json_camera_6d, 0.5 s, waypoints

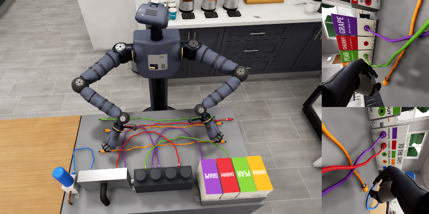R -332 247 1261, -69 49 53, 9 79 -61, 6, tips 15 31 125, 15 62 125, 7 43 74, -10 40 66, -21 39 60. L 359 193 1286, 72 45 53, 4 -79 61, 6, tips 15 -32 124, 15 -62 125, 7 -43 74, -10 -40 66, -21 -39 59. Base. Camera 2052, -2 -62 -79
{"right": {"position": [-0.332, 0.247, 1.261], "rotation": [0.715, 0.378, 0.587, 0.086, 0.786, -0.612], "gripper": 0.006, "thumb": [0.015, 0.031, 0.125], "index": [0.015, 0.062, 0.125], "middle": [0.007, 0.043, 0.074], "ring": [-0.010, 0.040, 0.066], "little": [-0.021, 0.039, 0.060]}, "left": {"position": [0.359, 0.193, 1.286], "rotation": [-0.697, 0.418, 0.583, 0.041, -0.789, 0.614], "gripper": 0.006, "thumb": [0.015, -0.032, 0.124], "index": [0.015, -0.062, 0.125], "middle": [0.007, -0.043, 0.074], "ring": [-0.010, -0.040, 0.066], "little": [-0.021, -0.039, 0.059]}, "base": [0.000, 0.000, 0.000]}

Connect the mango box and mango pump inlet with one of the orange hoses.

{"right": {"position": [-0.331, 0.268, 1.289], "rotation": [0.715, 0.368, 0.595, 0.103, 0.785, -0.610], "gripper": 0.007, "thumb": [0.015, 0.031, 0.125], "index": [0.015, 0.062, 0.125], "middle": [0.006, 0.043, 0.074], "ring": [-0.010, 0.040, 0.066], "little": [-0.021, 0.039, 0.060]}, "left": {"position": [0.362, 0.208, 1.305], "rotation": [-0.865, 0.283, 0.413, 0.035, -0.789, 0.614], "gripper": 0.006, "thumb": [0.015, -0.031, 0.124], "index": [0.015, -0.063, 0.125], "middle": [0.007, -0.043, 0.074], "ring": [-0.010, -0.041, 0.065], "little": [-0.022, -0.039, 0.059]}, "base": [0.000, 0.000, 0.000]}
